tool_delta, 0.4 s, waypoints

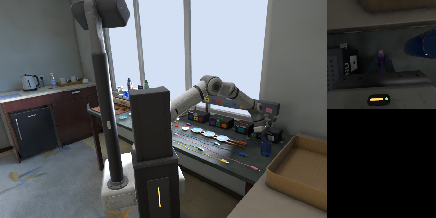R 588 596 1085, 27 93 -27, -71 0 -71, 20. Base. Camera 615, -2 30 95, 100 6 0

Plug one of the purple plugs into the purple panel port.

R504499487501500498490 B500500500
